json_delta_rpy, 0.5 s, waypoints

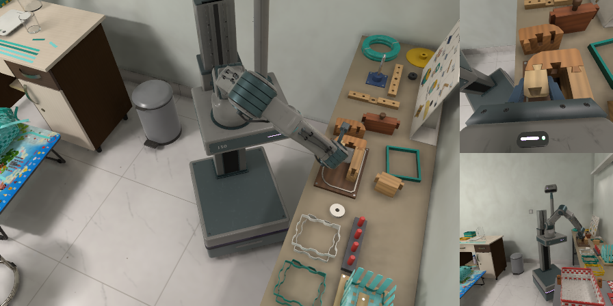R 296 324 54, -56 42 -72, 60 80 0, 43. Base. Camera 1016 -167 1104, -61 9 -79, 22 97 -6

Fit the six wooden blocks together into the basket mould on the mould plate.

{"arm": {"position": {"x": 0.3, "y": 0.0, "z": -0.9}, "grip": 0.64}, "base": {"forward": -0.1, "left": 0.0, "turn_left": 0.0}}
